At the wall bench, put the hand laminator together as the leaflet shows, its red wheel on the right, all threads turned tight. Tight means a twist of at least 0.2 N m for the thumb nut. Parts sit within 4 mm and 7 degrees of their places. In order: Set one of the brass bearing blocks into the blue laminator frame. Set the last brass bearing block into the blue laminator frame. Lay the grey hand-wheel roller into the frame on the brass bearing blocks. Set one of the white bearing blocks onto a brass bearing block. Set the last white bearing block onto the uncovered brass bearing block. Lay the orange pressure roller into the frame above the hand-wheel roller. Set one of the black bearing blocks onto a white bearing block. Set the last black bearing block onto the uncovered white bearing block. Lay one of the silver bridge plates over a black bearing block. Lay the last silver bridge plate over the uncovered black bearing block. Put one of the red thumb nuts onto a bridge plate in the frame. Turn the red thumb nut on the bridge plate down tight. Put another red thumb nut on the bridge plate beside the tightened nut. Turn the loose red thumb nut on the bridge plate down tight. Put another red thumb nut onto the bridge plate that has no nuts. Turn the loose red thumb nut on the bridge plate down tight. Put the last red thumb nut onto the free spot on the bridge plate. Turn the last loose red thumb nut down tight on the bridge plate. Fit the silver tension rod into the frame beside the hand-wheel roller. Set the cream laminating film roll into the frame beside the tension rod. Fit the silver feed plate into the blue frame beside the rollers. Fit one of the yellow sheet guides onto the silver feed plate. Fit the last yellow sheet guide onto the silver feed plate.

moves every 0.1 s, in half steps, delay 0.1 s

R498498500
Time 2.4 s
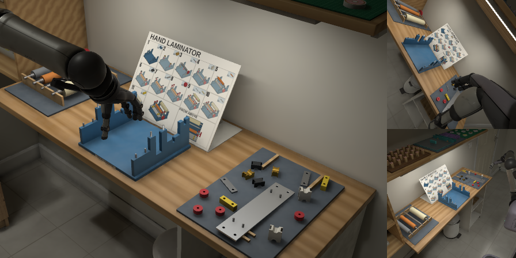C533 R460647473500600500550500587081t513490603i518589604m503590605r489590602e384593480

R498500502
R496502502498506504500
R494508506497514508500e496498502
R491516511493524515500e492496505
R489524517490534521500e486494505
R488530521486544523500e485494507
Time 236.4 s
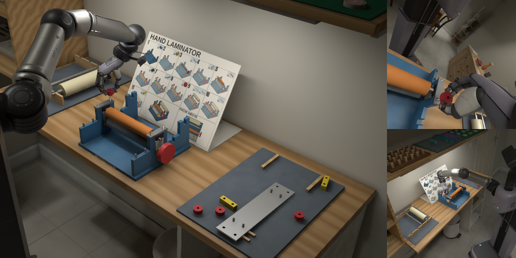C533 R434694601500600500407500463020t513522604i520555605m505554605r492536546e408624562

R498510494
R498510496
R498508496
R498508498
R498510498
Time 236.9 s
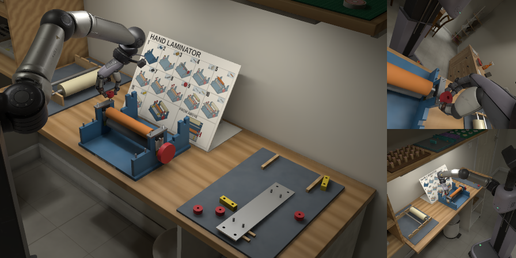C533 R434696600500600500407500463020t513522604i520555605m505554605r492536546e408625562

R500510498
R500508498
hold
hold
R500500496500512500500t500511497i499495498m500493497
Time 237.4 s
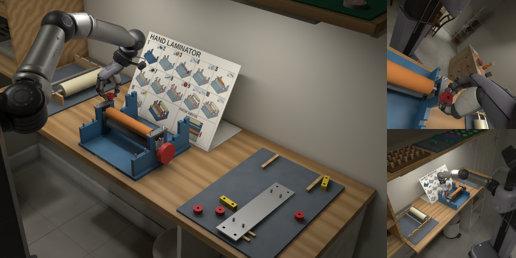C533 R434698600500600500407500463020t513522604i520555605m505554605r492536546e408626562

R500500498500528500500t500516496i499493498m500492497
R500498498500554500500t501517495m500491496
R500498498500576500500t502519494i498492498m500490496
R500498498500598500500
R500498498500614500500t503517495
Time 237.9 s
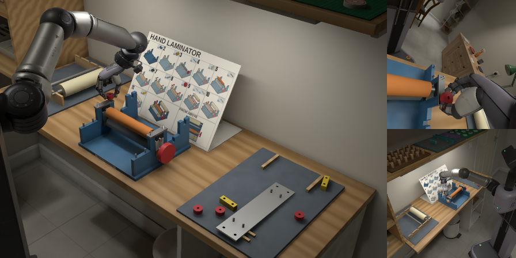C533 R434698600500600500400500491019t512523604i520554605m505554605r492536546e408623561

R500498498502624500500
R500498498500628498500e458446471
R500498496500630498500t502516496i499493498m500491497
R500498496500630500500t502515496m500492497
R500498496500630500500
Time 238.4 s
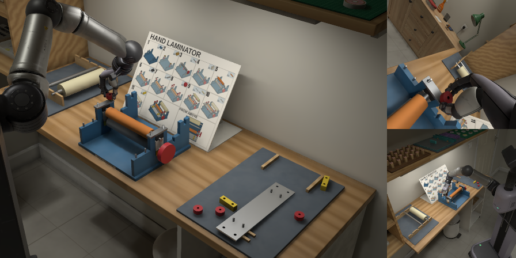C533 R434698600500600500426500567020t512522604i520554605m506554605r492536546e402614556

R500498496500630500500t502514496i499494498
R500500496500630498500t503513496
R500500496500632498500m499492497
R500500496500632498500
R500498496502624498500t502515496i499493498m499491497
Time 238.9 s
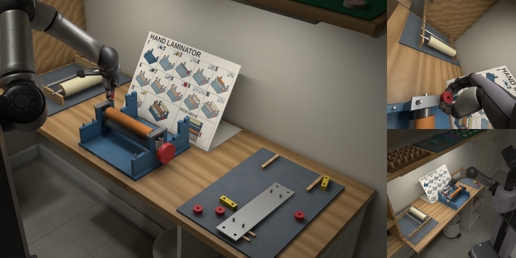C533 R434698600500600500505500600020t513522604i520555605m505554605r492536546e386609551

R500498496502592498500t502518495i499491498m500490496
Rt502519494i499490497m500489495
hold
Rt502517495m500490496
hold
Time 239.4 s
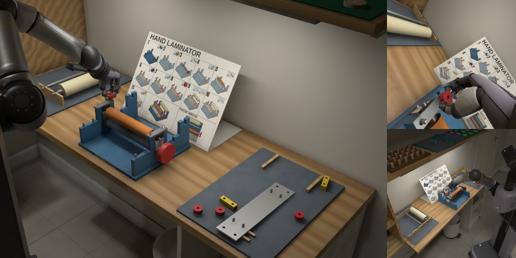C533 R434698600500600500551500586019t513523604i521555605m505554605r492536546e375608547

Rt501515496i498492498m500491497
R498498498500498500500t501511497i498494499m499493498
R498498498500488500500t500504499i499498499m500498499
R498498496500472502500t500499500i500501500m500501500
R498500496500436502500t500498500i501502500m500502500
R498500498500400502500t500497500i501503500m500503500
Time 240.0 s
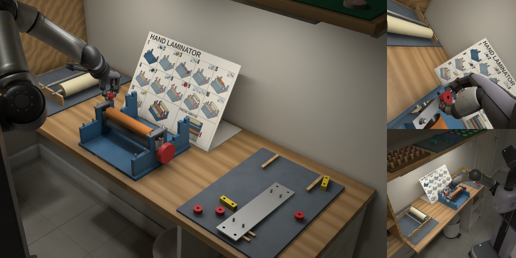C533 R434698600500600500547500588022t514522604i520556605m505555605r492536546e376608547

R498498498500372500500t500496500i500503500m500503500
R498498500500358500500t500498500
R500498498502354500500m500502500r500499502
R500498496502352502500t499500500r500499504
R500498496500352502500r500499505
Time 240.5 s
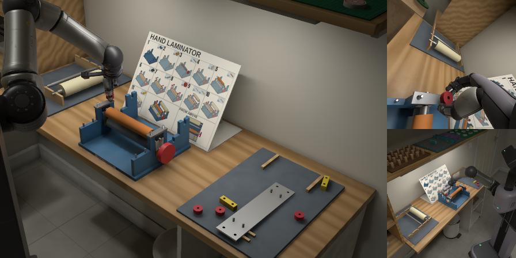C533 R434698601500600499471501596029t514518604i521560605m505559605r492536547e391609552

R500498496500352502500r500499505
R500498496500354500500r500499504
R500498496500354500500r500499504
R500498496500354500500
R500498496500354500500
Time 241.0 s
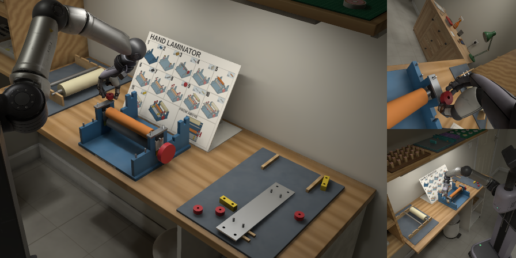C533 R434698600500600500404500528029t513518604i521560605m505560605r492534554e406618559

R500498498498354500500i499500500
R498498498498354500500
R498498498498354500500
R496498498498360502500
R498498498498396502500
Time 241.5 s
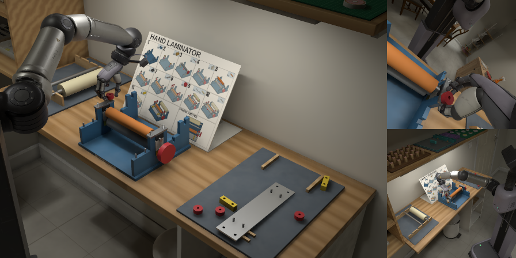C533 R434698600501600500418501443029t513518604i520560605m505560605r492534555e407629564

hold
hold
hold
hold
hold
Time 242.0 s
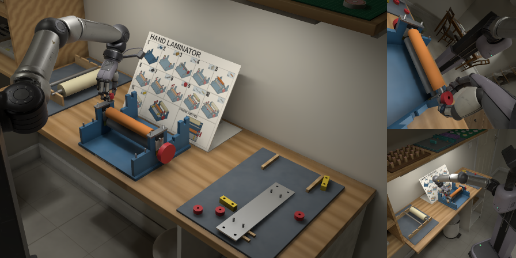C533 R434698600500600499460499408029t513518604i520560605m505560605r492534555e402632565

Rt500504500i500495500m500495500
R498498498502502500500t500505500
R498498498502504500500i500495500m500495500
R498498498502508500500t500501500i500499500m500499500
R498498498500516500500t501515496i499493498m500493497r500500499
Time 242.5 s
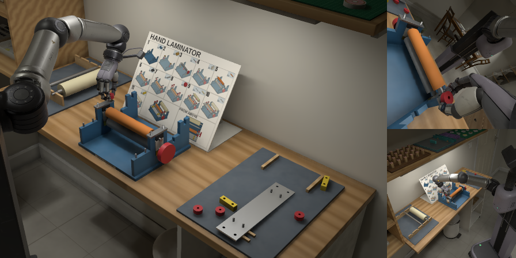C533 R434698600500600500459500409023t513521605i520556606m505556606r492534555e402632565

R500498498500526500500t503528489i498486495m499487494r500500497
R500498498500546500500t503531487i498485494m499485493
R498498496500568500500t503527489i498486495m499486494
R498496496500600500500i498485495r500500498
R498496496500626500500t503524491i498487496m500487495r500500498e529462484
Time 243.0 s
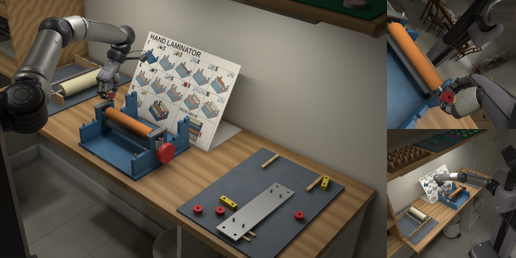C533 R434698600500600500437500423019t512523604i520554605m504555605r492534552e405631565

R498496498500644500500t503522493i499489497m500489496r500500498
R498496498500652500500t502518494i499491497m501491497r500500498
R498496498500654500500t502515496i499492498m501492498r500500498
R498496498500654500500t502512497i499494498m500494498r500500498
R500498498500654500500t502510498i499495499m500495498r500501498e459436467
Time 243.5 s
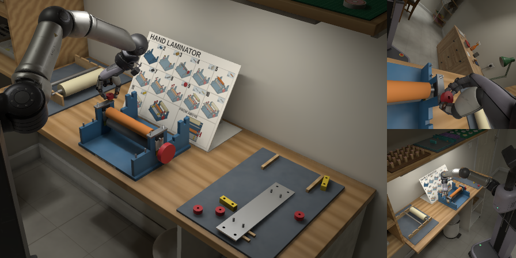C533 R434698600500600500400500507020t512523604i520554605m506555606r492534549e407622561

R500498498500654500500t502508498i499496499m500496498
R500498498500654500500
R500498498500654500500r500501499
R500498496500656500500t501512497i499495498m499495498
R500498496500656500500t502514496i499493498m499493498
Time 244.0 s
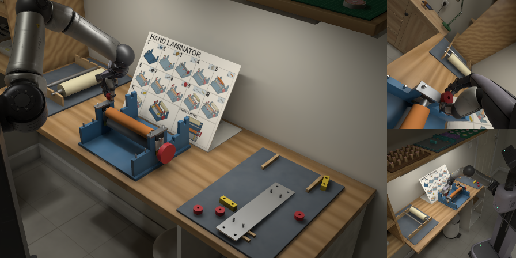C533 R434698600500600500455500589021t513522604i520554605m506555605r492535547e396611555

R500496496500656498500t502516496r500501500
R500496496500648498500t503518495i499492498m500492497e411490459
R502496496502608498500
R502496496504564498500t503516495
Rt502514496
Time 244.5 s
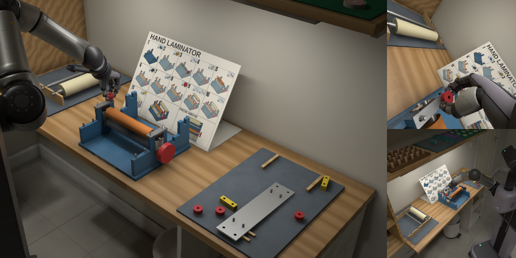C533 R434698600500600500545501589019t513523604i521555605m505555605r492536547e377608548

R500496498t501513496m500493497
R500496498500502500500t501512497i498493498
Rm500494498
Rt501512497
hold
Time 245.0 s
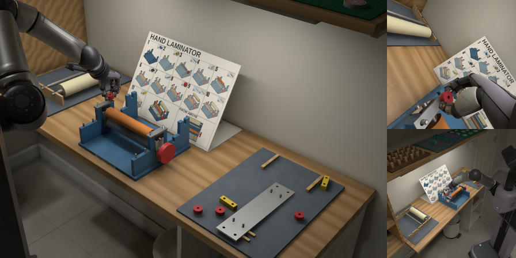C533 R434698600500600500552500586020t513522604i520555605m506555605r492536547e376608547

R500496496500498500500t501509498i499495499m500495499
R500498496500488500500t500503499i500498499m500498499
R500498496500472500500t500499500i500501500m500501500
R498498496500436500500t500498500i500502500m500502500
R498498498500398500500t500497500i500503500m500503500
R498498498500372500500t499496500i500503500m500504500
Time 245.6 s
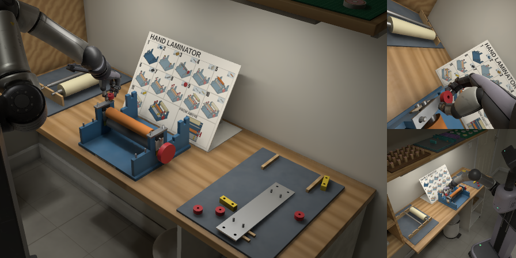C533 R434698600500600500540500591024t514521605i520557606m506557606r492536547e377608548

R498498498500358500500t500497500
R500498498500354500500t500499500i500502500r500499502
R500498496500352502500r500499504
R500498496500352502500t499500500r500499504
R500498496500354502500r500499505
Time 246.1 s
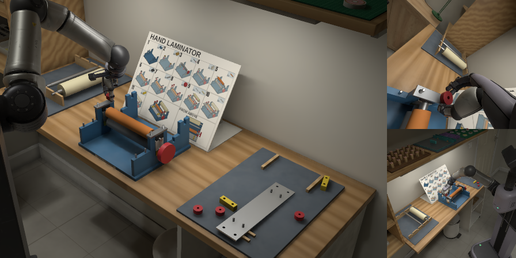C533 R434698601501600500452501588030t513518605i521560606m506561606r492535549e395610554

R500498496500354502500i499500500r500499504
R500498496500354500500r500499504
R500498496500354500500
R500498496500354500500
R500498498498354500500
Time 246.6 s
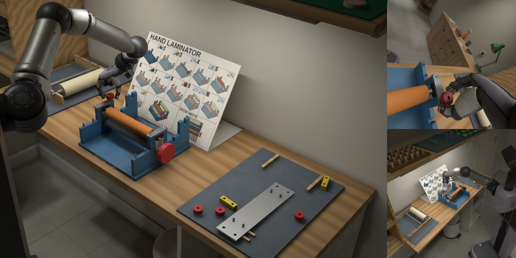C533 R434698600500600500400500508030t513518605i520560606m506561606r492534555e407620560

R498498498498354500500
R498498498498354500500
R496498498498360500500e467528513
R498498498498396502500
hold
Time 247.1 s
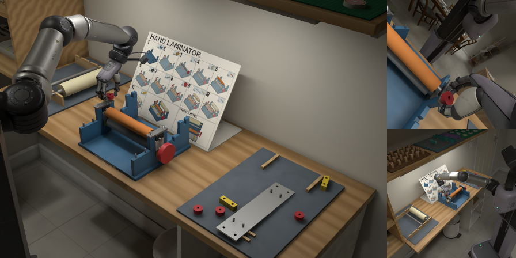C533 R434698600501600500437500422030t513518605i520560606m506561606r492534555e405630564

hold
R500498498502492500500
hold
hold
hold
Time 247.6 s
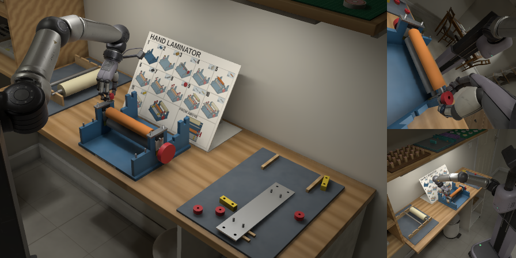C533 R434698600500600500460500408030t513518605i520560606m506561606r492534555e403631565

R500498498500502500500t500505500i500495500m500495500
Ri500494500m500494500
R500498498500506500500t500505500
R498498498500508500500t500504499i500498499m500497499
R498498498500516500500t501515496i499493498m499493497r500500498
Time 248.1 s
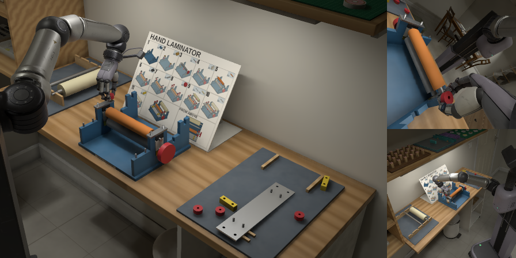C533 R434698600500600500460500409023t513521605i520556606m506557606r492534555e403631565

R498498498500526500500t503525491i499488496m499488494
R498498498500546500500t503526490m499487494r500500497
R498498496500568500500i498487496m499487495
R498498496500600500500t503524491r500500498
R498498496500626500500t503522492i498488496m500488495r500500498
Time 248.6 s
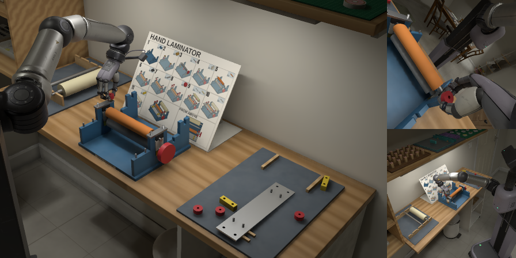C533 R434698600500600500441500419019t512524604i520555605m505555605r492534553e406630564

R498498496500644500500t502520493i499490497m500490496r500500498
R498498498500650500500t502518494i499491497m501491497r500500498
R498496498500654500500t502516495i498493498m500492497r500500498
R498496498500654500500t502514496i498494498m500493497r500500498
R500496498500654500500t502513497m500494498r500501498e459434465
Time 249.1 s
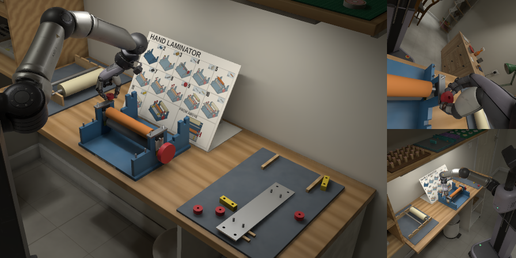C533 R434698600500600500400500497019t512523604i520554605m505555605r492534550e408622561

R500498498500654500500t502512497i499495499
R500498498500654500500t503514496i499494498
R500498498500656500500t503515496m500493498r500501499
R500498498500656498500
R500498498500656498500t502516495i499493498m499492497
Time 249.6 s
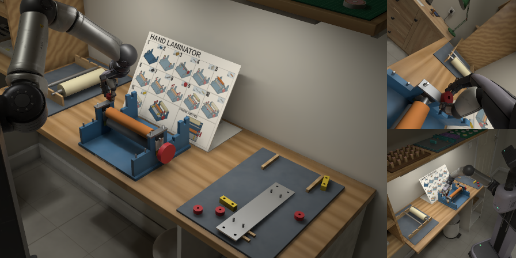C533 R434698600500600500446500584020t512522604i520555605m506556605r492535548e397610554

R500498496500654498500t502517495
R500498496502646500500
R500496496502608500500i499492498
R502496496502564498500
R502496496502528498500m500491497
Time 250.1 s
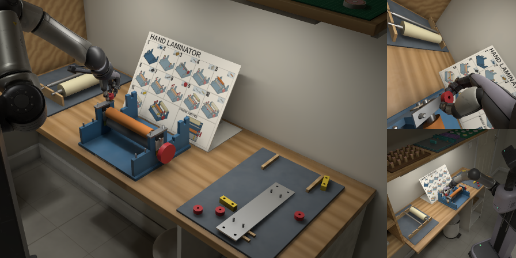C533 R434699600499600500541501591020t512523604i520555605m505556605r492536547e378608548

hold
Rm500492497
hold
R500496498500496500500t501511497i499494499m500494498
R500498498500486500500t500504499i499498499m500498499
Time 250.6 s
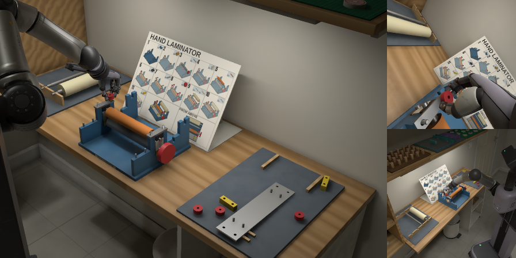C533 R434698600500600500552500585020t513523604i520555605m505555606r492536547e376608547

R500498498500470500500t500499500i500501500m500501500
R500498498498436500500t500498500i500502500m500502500
R500498498498400500500t500497500i500503500m500503500
R500498498500372500500t499497500i500503500m500503500
R500498498502358502500
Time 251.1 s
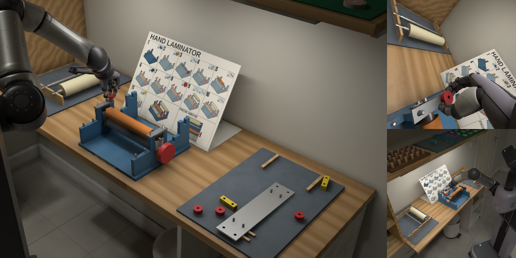C533 R434698600500600499519501598026t513520604i520558605m505558606r492536547e380608549

R500498498502354502500i500502500m500502500r500499503
R500498496500352502500r500499504
R498498496500352500500r500499504
R500498494500352500500r500499505
R500498496500354502500r500499504
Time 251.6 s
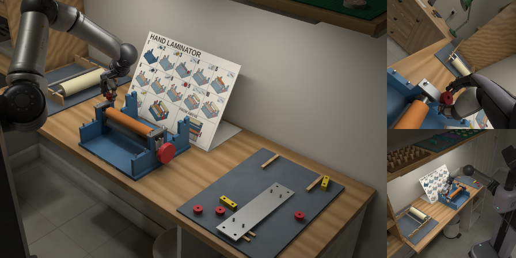C533 R434698601500600500429500570030t513518604i520560605m505561606r492535551e399611555

R500498496500354502500
R500498496498354500500r500500502
R500498496498354500500
R498498498500354500500
R498498498500354500500
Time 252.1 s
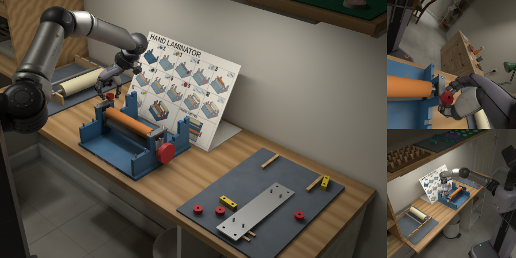C533 R434698600500600500402500479030t513518604i520560605m505561606r492534555e408622561

R498498498500354500500
R498498498498360500500
R498498498498396500500
hold
hold
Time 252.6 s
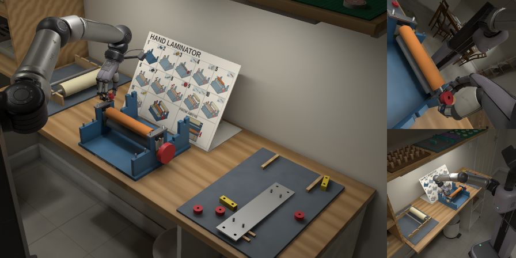C533 R434699600500600500451500413030t513518604i520560605m505561606r492534555e403631565

hold
R500498498500498500500
R498498498
hold
Rt500504500i499495500m500495499
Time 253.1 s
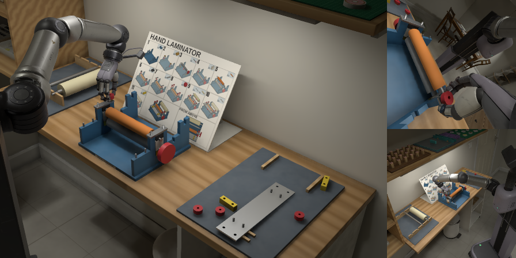C533 R434698600500600500460500408030t513518604i520560605m505561606r492534555e402632565

Rt500505500m500494500
R498498498500502500500t500505500i500494500m500494500
R498498498500506500500t500503499i500498499m500499499
R498498498500508500500t501517495i499493498m500493497r500500498
R500498498500516500500t503529488i498487495m499488493
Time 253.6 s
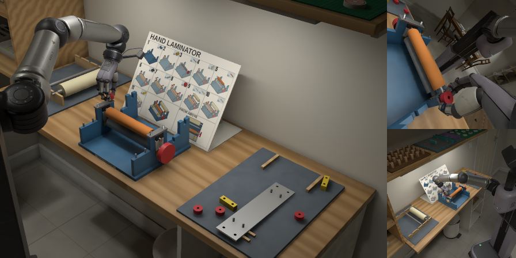C533 R434698600500600500459500409023t513521605i520556605m505556605r492534555e402632565

R500498496500526500500t503531487i498485495m499486494r500500497
R498498496502546500500t503531486i498484494m499484493
R498496496502568500500t504530487m500485494r500500498
R498496496502600500500t504528488i498486495m500486494r500500498e533474489
R498496496500626500500t504525490i498488496m500488495r500500498
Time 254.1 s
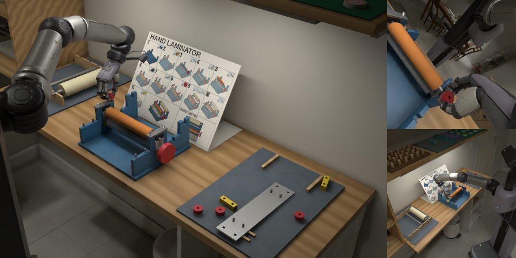C533 R434699600500600500436500423019t512524604i521554605m505555605r492534552e405631565

R498498496500644500500t504522492i498490497m500490496r500500498
R498498498500650500500t504519494i497491498m500491497r500500498
R498496498500654500500t504516495i498493498m500492497r500500498
R498496498500654500500t504515496m500492498r500501498e475432468
R498498498500656500500t503513496i499494498m500493498
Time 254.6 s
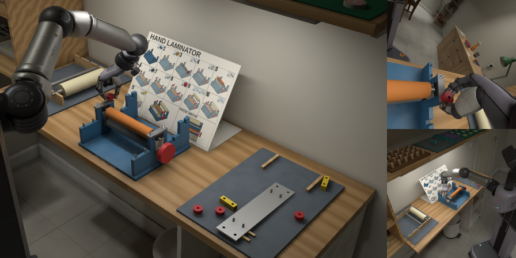C533 R434699600500600500400500507020t512523604i520555605m505556605r492534549e407622561

R498498498500654500500m500494498
R500498498500654500500t502514496r499501499
R500496498500654500500t502517495i498493498m500493497
R500496498500656500500t502519494i498492498m500492497
R500498496500656498500t502520494i498491498
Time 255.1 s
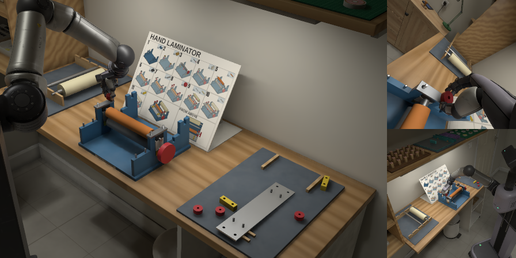C533 R434699600500600500455500589020t513522604i520555605m505555605r491536547e397611554

R500498496502656498500i499491497
R500498496502646498500
R500496496502608498500
R502496496502564498500t503517495i498492498r500501500
hold
